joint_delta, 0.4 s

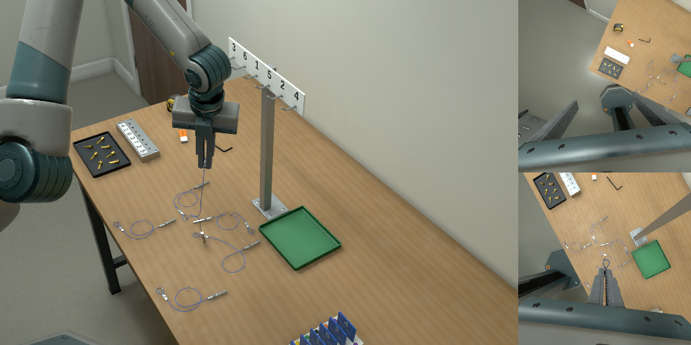R joints 139 -12 115 136 -116 -60 55, 367 -419 298, 12 14 -98, 34 -94 -9, 6. L joints 145 24 -109 83 138 -102 56, 518 131 594, 0 0 -100, 0 -100 0, 128. Torso joints 722. Camera -414 -867 1039, 70 29 -65, 39 -92 1

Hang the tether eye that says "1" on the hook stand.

R606457436457463410668494 L500500500501499501500500
